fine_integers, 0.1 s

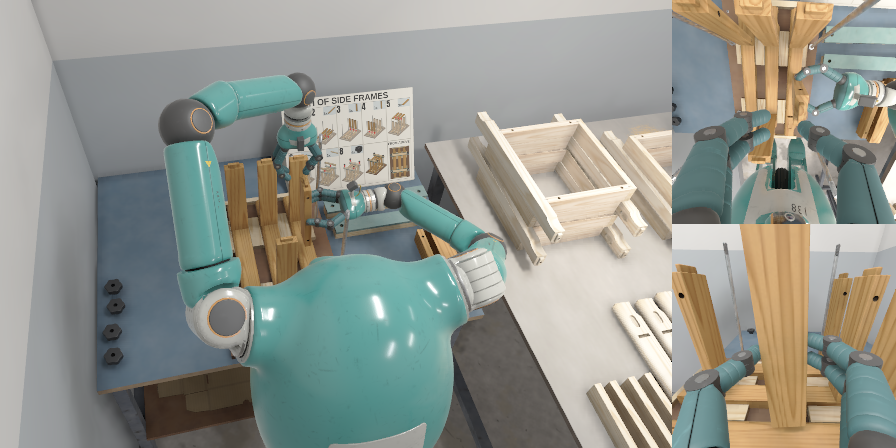R 458 -28 213, -1 100 -5, 100 2 7, 44, tips 0 -31 145, 12 30 146, -12 30 146. L 446 11 383, 1 0 -100, 0 -100 0, 29, tips 0 24 145, 12 -23 146, -12 -23 147. Base. Camera -523 226 1360, 62 -21 -76, -25 -97 7
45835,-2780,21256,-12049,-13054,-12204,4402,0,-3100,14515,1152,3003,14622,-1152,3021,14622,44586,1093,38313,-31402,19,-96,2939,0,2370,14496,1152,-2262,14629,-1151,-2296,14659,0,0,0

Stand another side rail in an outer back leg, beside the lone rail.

44797,-58,20623,-11937,-12100,-12143,2939,0,-672,13733,1151,1114,14123,-1152,1130,14124,44581,1079,38299,-31402,20,-96,2927,0,2380,14493,1152,-2189,14626,-1152,-2341,14653,-7,0,0
